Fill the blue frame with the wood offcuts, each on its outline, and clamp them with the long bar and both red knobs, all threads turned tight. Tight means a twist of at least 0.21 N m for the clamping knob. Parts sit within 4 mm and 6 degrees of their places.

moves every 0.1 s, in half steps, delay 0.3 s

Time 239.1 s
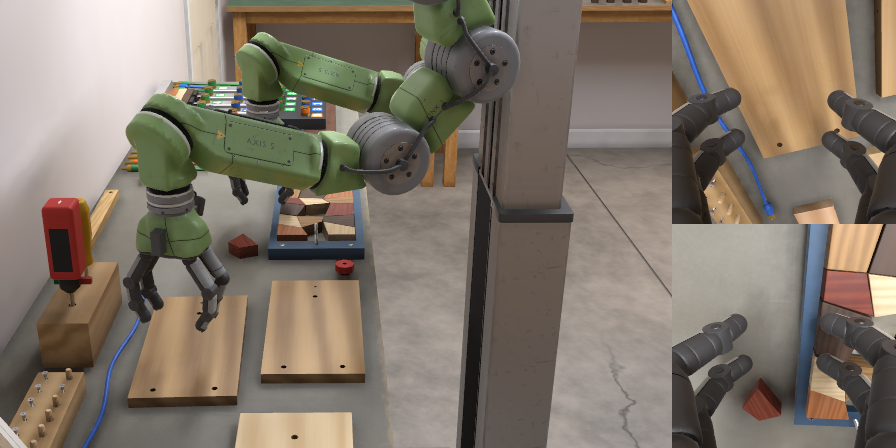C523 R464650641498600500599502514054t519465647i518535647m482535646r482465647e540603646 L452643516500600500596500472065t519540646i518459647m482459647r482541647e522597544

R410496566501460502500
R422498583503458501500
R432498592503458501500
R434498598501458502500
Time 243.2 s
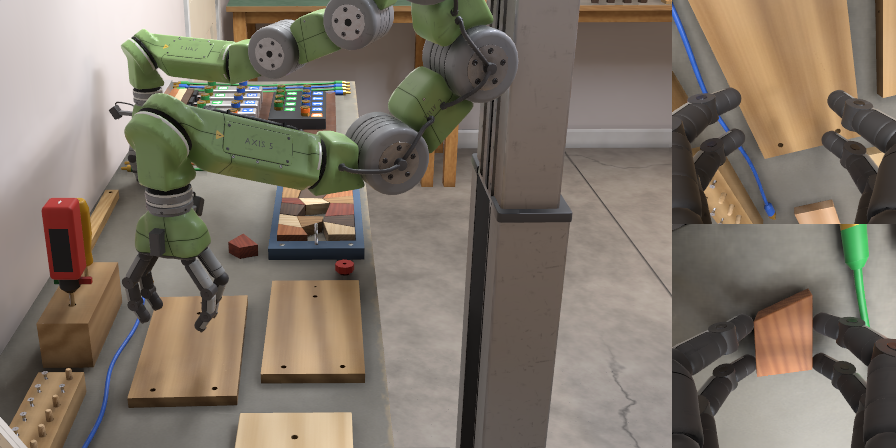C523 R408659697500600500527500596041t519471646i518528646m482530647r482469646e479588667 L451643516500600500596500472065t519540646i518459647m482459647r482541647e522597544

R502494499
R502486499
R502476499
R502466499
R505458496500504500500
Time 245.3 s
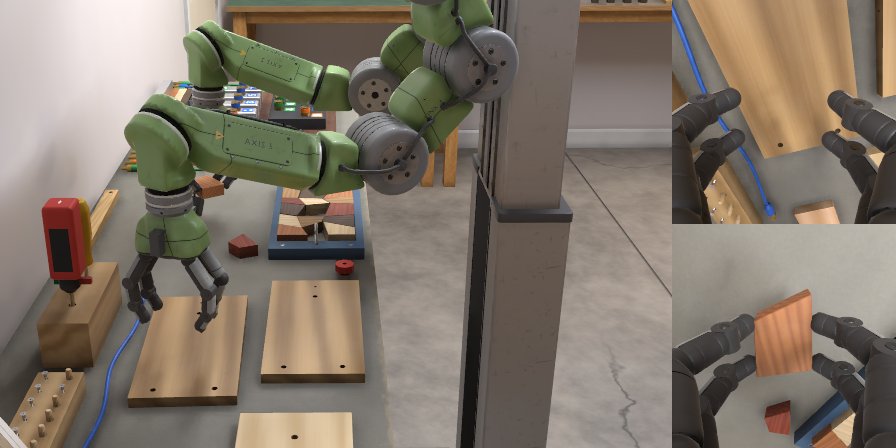C523 R448646645493600496587508548040t519472646i518527646m482529646r482470646e530602646 L452643516500600500596500472065t519540646i518459647m482459647r482541647e522597544

R612502490493536498500
R603502491493536498500
R589502492496536500500
R572502492496536500500
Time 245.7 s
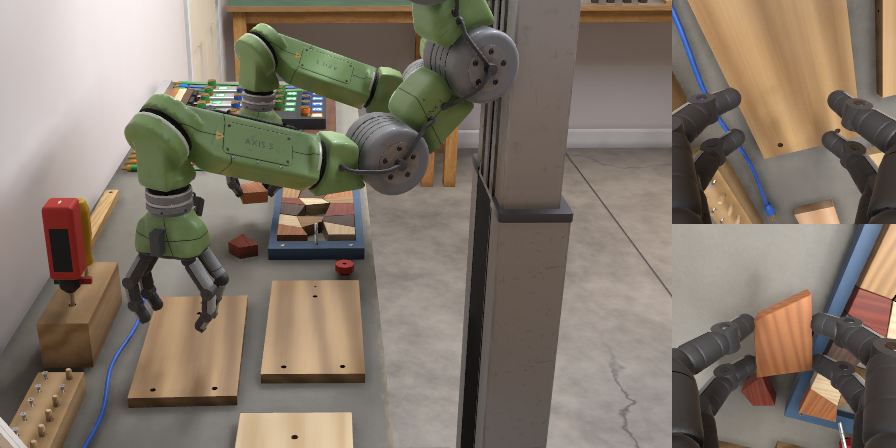C523 R474646640491599494598510519040t519472646i518527646m482529646r482470646e555600647 L452643516500600500596500472065t519540646i518459647m482459647r482541647e522597544

R557502493493536498500
R542504497493530498500
R525506499496522500500
R513506499497514499500
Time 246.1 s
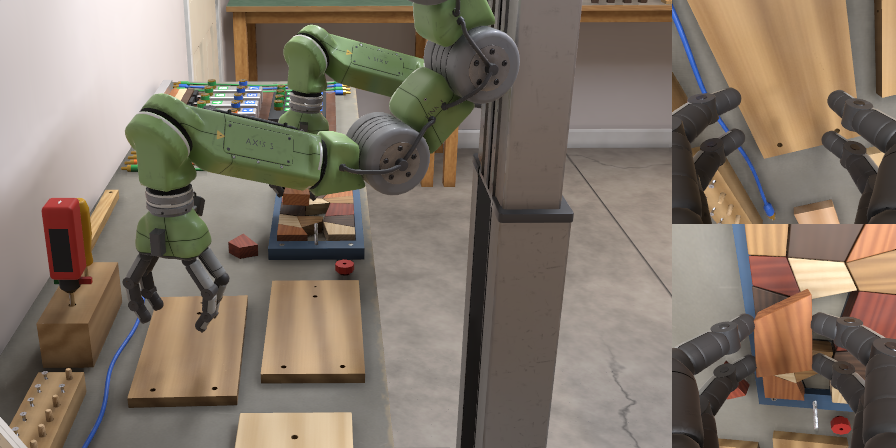C523 R489647638489599494599511495040t519472646i518527646m482529646r482470646e573595650 L452643516500600500596500472065t519540646i518459647m482459647r482541647e522597544

hold
R502500499
hold
hold
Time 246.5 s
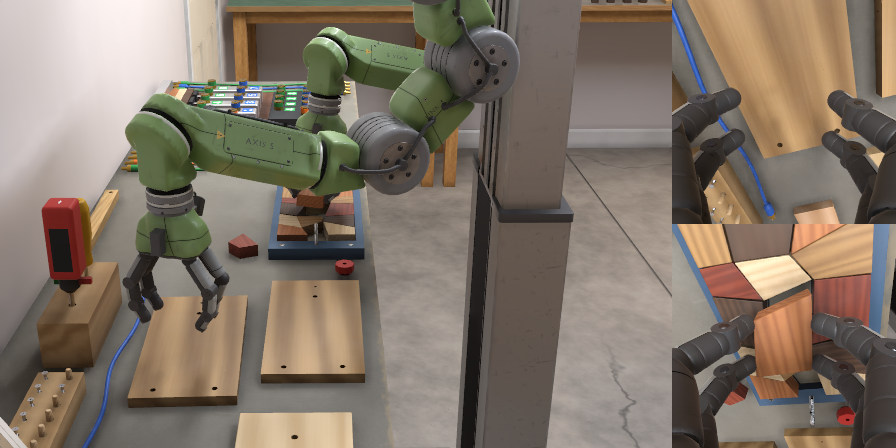C523 R494648638488599492597510480040t519472646i518527646m482529646r482470646e578593651 L452643516500600500596500472065t519540646i518459647m482459647r482541647e522597544

hold
R501500502
hold
R501500502
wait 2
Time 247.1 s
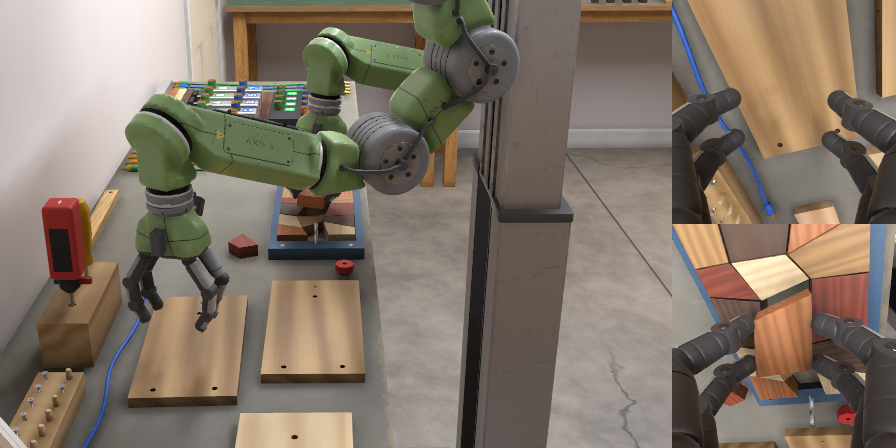C523 R494648638489599492598510480040t519472646i518527646m482529646r482470646e578593650 L452643516500600500596500472065t519540646i518459647m482459647r482541647e522597544

R500506500503500501500
R500512500
R503512501
R503510501501500502500
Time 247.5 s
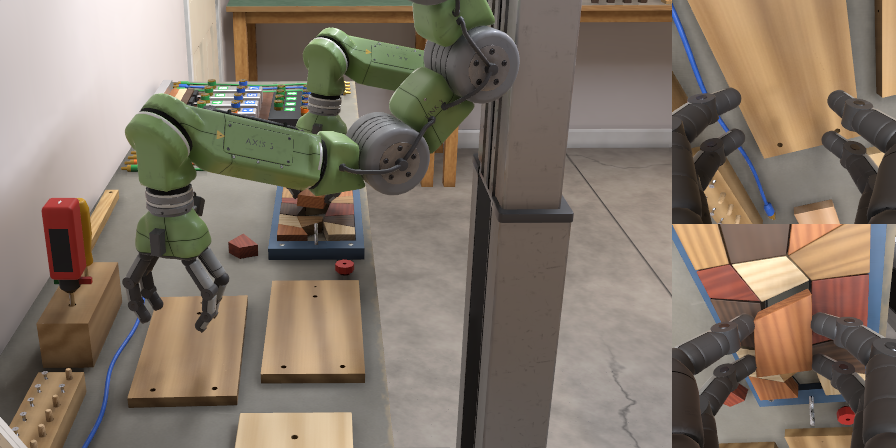C523 R494648638488599492597510480040t519472646i518527646m482529646r482470646e578593651 L452643516500600500596500472065t519540646i518459647m482459647r482541647e522597544

R503506503
R504504505500500500500
R503504503502500495500
R500506500505500492500
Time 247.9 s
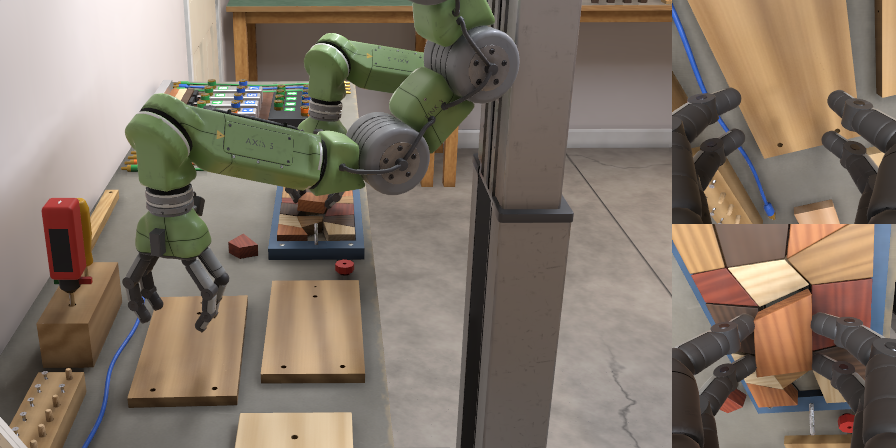C523 R495651638487599494597511480040t519472646i518527646m482529646r482470646e579593652 L452643516500600500596500472065t519540646i518459647m482459647r482541647e522597544

R497510499508500488500
R495510498508500488500
R495510498507500489500
R497510497505500492500
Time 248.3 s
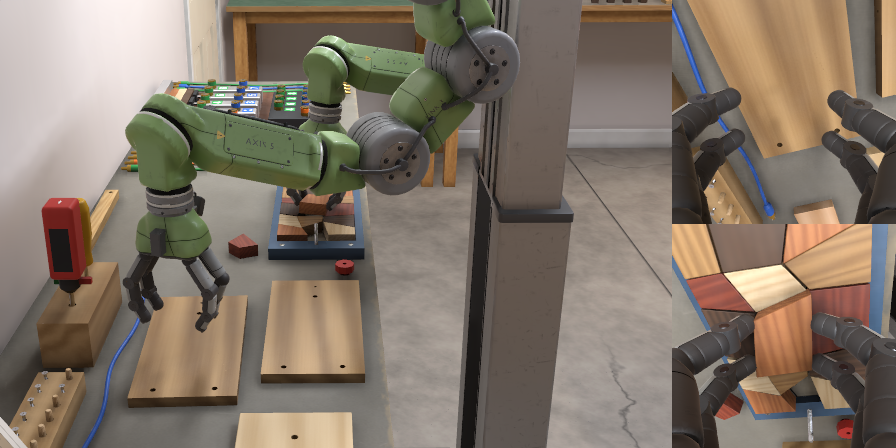C523 R495652639493600497598506480040t519471646i518527646m482529646r482470646e575595653 L452643516500600500596500472065t519540646i518459647m482459647r482541647e522597544

Re481528505
Rt500505498i500493498m500493499e490524502
R500502500
Re497518503
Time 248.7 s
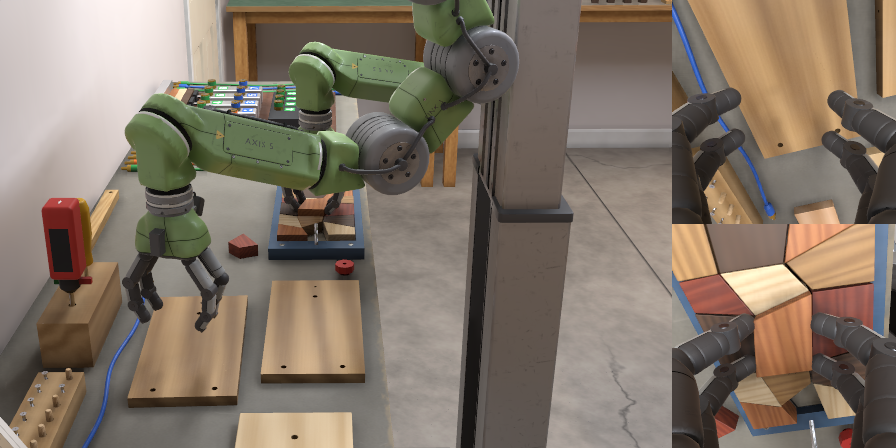C523 R494654638499600501598501481040t519471646i518527646m482529646r482470646e569598655 L452643516500600500596500472065t519540646i518459647m482459647r482541647e522597544

Re497518503
hold
hold
Rt500504500i500495499m500494500r500507499
